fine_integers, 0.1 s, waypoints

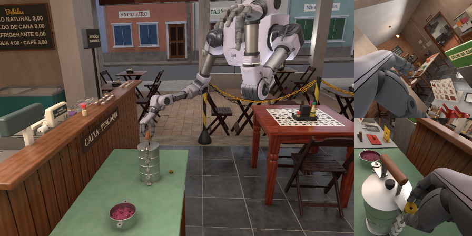R 451 -385 1024, 3 28 -96, 99 -13 0, 19, tips 14 30 124, 22 65 125, 5 64 125, -11 40 65, -27 38 59. L 566 291 1588, 57 5 -82, -82 -2 -57, 96, tips 15 12 123, 26 -105 124, 5 -106 125, -16 -106 122, -40 -102 103. Base. Camera 1230 825 1601, -60 -73 -31, -77 64 -3
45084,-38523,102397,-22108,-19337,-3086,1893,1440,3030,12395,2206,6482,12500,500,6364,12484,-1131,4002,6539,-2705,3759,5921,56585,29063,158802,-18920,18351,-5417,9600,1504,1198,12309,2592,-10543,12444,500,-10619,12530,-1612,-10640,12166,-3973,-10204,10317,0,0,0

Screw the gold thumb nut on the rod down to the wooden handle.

45045,-38431,102335,-27586,-11786,-3891,270,1740,5130,11695,2106,5382,12200,500,5364,12084,-1134,4006,6106,-2705,3759,5621,56560,29082,158837,-18918,18353,-5396,9600,1500,1195,12310,2592,-10540,12445,500,-10616,12531,-1612,-10642,12165,-3972,-10203,10318,64,42,-7
